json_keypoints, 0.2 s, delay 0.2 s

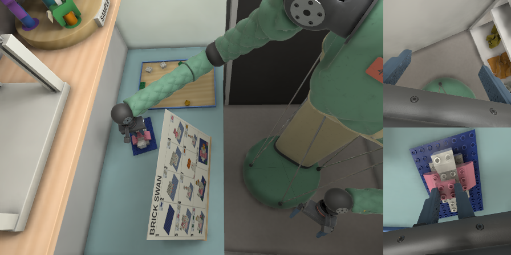R 503 -686 87, 0 0 -100, 80 -60 0, 24. L 362 143 -11, 50 0 -86, 0 -100 0, 110. Base. Camera 595 -147 1049, -26 -33 -91, -62 77 -11
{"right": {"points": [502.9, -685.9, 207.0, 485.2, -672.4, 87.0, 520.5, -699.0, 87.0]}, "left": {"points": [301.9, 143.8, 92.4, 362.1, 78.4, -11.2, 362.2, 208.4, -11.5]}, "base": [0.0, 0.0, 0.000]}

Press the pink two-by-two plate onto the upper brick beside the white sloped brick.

{"right": {"points": [512.3, -684.3, 195.9, 504.1, -678.0, 75.9, 520.5, -689.7, 75.8]}, "left": {"points": [301.6, 143.8, 92.4, 361.9, 78.5, -11.1, 362.0, 208.5, -11.5]}, "base": [0.0, 0.0, 0.001]}
